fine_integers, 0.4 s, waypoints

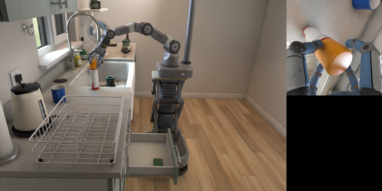R 284 -575 631, 21 -48 -85, -39 -84 38, 60, tips 0 -37 122, 37 0 123, 0 36 123, -37 0 123. Camera 1755 -255 1035, -92 2 -40, 1 100 3
28355,-57475,63083,26085,-4737,4187,6022,0,-3723,12238,3693,0,12341,0,3640,12309,-3724,0,12273

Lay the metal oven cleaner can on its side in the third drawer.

28980,-58825,61771,22182,-3994,6806,10959,0,-6121,12301,6109,0,12335,0,6060,12308,-6164,0,12313
